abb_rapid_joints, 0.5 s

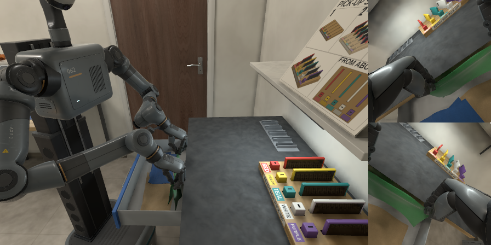R joints 20 44 -53 117 14 -64 52, 510 -92 843, 0 1 -100, 96 28 0, 0, tips 16 34 123, 23 47 124, 6 47 124, -13 47 121. L joints 17 40 -61 122 -3 -90 86, 452 97 841, 0 0 -100, -96 -29 1, 0, tips 17 -36 123, 24 -50 125, 6 -47 124, -13 -47 121. Torso joints 690. Base. Camera 753 -622 1379, -31 84 -45, 94 33 -5
T_ROB_R: MoveAbsJ [19.7,44.2,-52.6,116.8,13.7,-64.5,51.6], vmax, fine, tool0;
T_ROB_R: g_MoveTo 0.0;
T_ROB_R: Set_thumb [16.2,34.0,122.8];
T_ROB_R: Set_index [23.5,46.9,123.8];
T_ROB_R: Set_middle [5.6,47.3,124.5];
T_ROB_R: Set_ring [-12.6,47.4,121.3];
T_ROB_L: MoveAbsJ [17.3,39.7,-60.9,121.7,-3.2,-89.9,86.4], vmax, fine, tool0;
T_ROB_L: g_MoveTo 0.0;
T_ROB_L: Set_thumb [17.3,-35.9,123.0];
T_ROB_L: Set_index [23.7,-50.2,124.9];
T_ROB_L: Set_middle [5.6,-47.0,124.1];
T_ROB_L: Set_ring [-12.6,-47.1,121.2];
Set_torso [689.6];
Set_base [0.0,0.0,0.0];

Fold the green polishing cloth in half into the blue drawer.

T_ROB_R: MoveAbsJ [19.8,43.1,-53.3,114.5,12.4,-63.2,51.6], vmax, fine, tool0;
T_ROB_R: Set_thumb [21.3,65.5,108.8];
T_ROB_R: Set_index [22.4,28.4,114.2];
T_ROB_R: Set_middle [5.6,37.1,118.5];
T_ROB_R: Set_ring [-12.7,47.3,121.3];
T_ROB_L: MoveAbsJ [17.5,39.4,-61.2,119.6,-3.7,-88.3,86.5], vmax, fine, tool0;
T_ROB_L: Set_thumb [21.3,-67.2,108.6];
T_ROB_L: Set_index [21.7,-28.5,114.6];
T_ROB_L: Set_middle [5.6,-37.8,118.7];
T_ROB_L: Set_ring [-12.8,-47.0,121.2];
